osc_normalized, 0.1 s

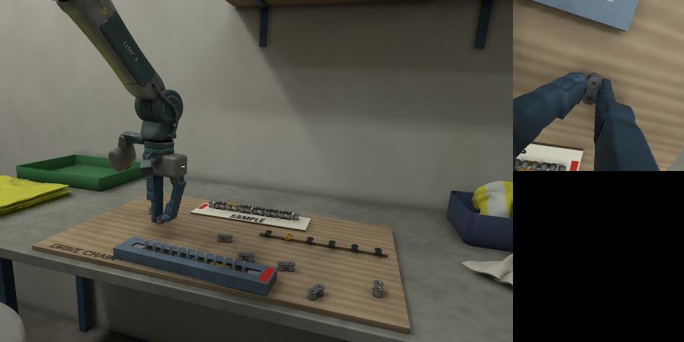R 463 -169 61, 1 2 -100, 23 97 2, 16. Base. Camera -247 -481 345, 97 13 -22, 14 -99 5

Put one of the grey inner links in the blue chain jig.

[-0.041, -0.064, 0.043, 0.002, -0.004, 0.102, 0.77, 0.000, 0.000, 0.000]
